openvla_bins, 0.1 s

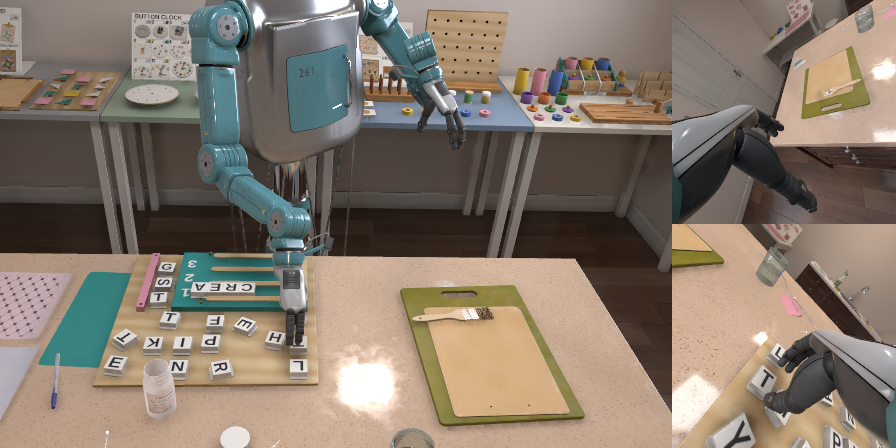R -85 218 1322, -5 84 55, 6 55 -83, 45, tips 15 17 124, 21 77 125, 4 77 125. L 258 -222 1608, -5 84 54, -67 -43 60, 96, tips 15 12 123, 21 -106 124, 4 -106 125. Base. Camera 960, 5 -84 -54

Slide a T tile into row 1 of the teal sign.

128 129 128 128 128 128 120 128 128 128 128 128 128 128 128 128 128 128 128 128 128 128 255 128 128 128 128 128 128 128 128 128 128 128 128
